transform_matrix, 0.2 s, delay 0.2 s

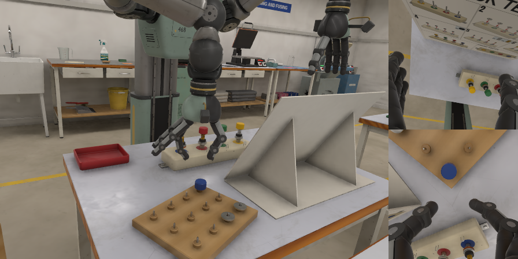R 532 -292 101, 1 0 -100, -55 -83 -1, 43, tips 0 -31 145, 23 104 128, 0 30 147, -23 104 128. L 620 93 312, 0 0 -100, 0 -100 0, 126, tips 0 76 145, 23 -74 147, 0 -74 147, -23 -74 147. Base. Camera 982 -713 357, -71 63 -30, 65 76 7
right matrix: 0.835 -0.551 0.007 0.532 -0.551 -0.835 0.005 -0.292 0.003 -0.008 -1.000 0.101; gripper: 0.043; thumb: 0.000 -0.031 0.145; index: 0.023 0.104 0.128; middle: 0.000 0.030 0.147; ring: -0.023 0.104 0.128
left matrix: 1.000 0.000 -0.003 0.620 0.000 -1.000 0.002 0.093 -0.003 -0.002 -1.000 0.312; gripper: 0.126; thumb: 0.000 0.076 0.145; index: 0.023 -0.074 0.147; middle: 0.000 -0.074 0.147; ring: -0.023 -0.074 0.147
base: 0.000 0.000 0.000

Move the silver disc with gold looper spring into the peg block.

right matrix: 0.624 -0.782 0.001 0.508 -0.782 -0.624 0.000 -0.282 0.000 -0.001 -1.000 0.107; index: 0.023 0.104 0.129; ring: -0.023 0.104 0.129
left matrix: 1.000 0.000 -0.001 0.620 0.000 -1.000 0.001 0.093 -0.001 -0.001 -1.000 0.312
